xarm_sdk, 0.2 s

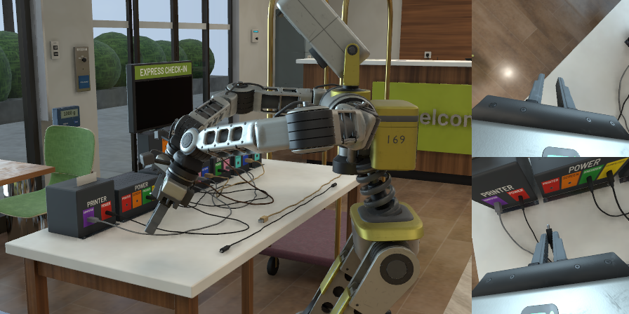R 553 16 106, 45 -21 -87, -42 -91 0, 11. L 500 348 115, 50 7 -87, 14 -99 0, 24. Base. Camera 217 1598 523, 8 -98 -20, -100 -8 0
right.set_servo_cartesian([553.2, 16.2, 106.1, 180.0, -30.0, -24.8])
right.set_gripper_position(82)
left.set_servo_cartesian([500.4, 348.0, 114.8, -179.8, -30.1, 7.8])
left.set_gripper_position(187)
base.move(0.0, 0.0, 0.0)

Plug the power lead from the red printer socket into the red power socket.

right.set_servo_cartesian([584.9, -17.5, 92.1, 180.0, -30.0, -24.9])
right.set_gripper_position(0)
left.set_servo_cartesian([500.5, 348.0, 114.7, -179.8, -30.1, 7.8])
